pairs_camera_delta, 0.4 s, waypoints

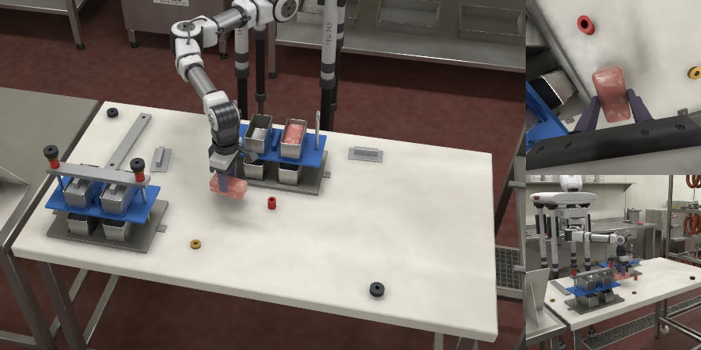R -95 16 1813, 1 72 69, -37 64 -67, 48. Base. Camera 2140, -1 -72 -69

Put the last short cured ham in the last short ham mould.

position x=+15 y=-76 z=-63 rotation rx=+0.1 ry=+18.2 rz=+17.5 grip=-4 | base forward=+0 left=+0 turn_left=+0.0
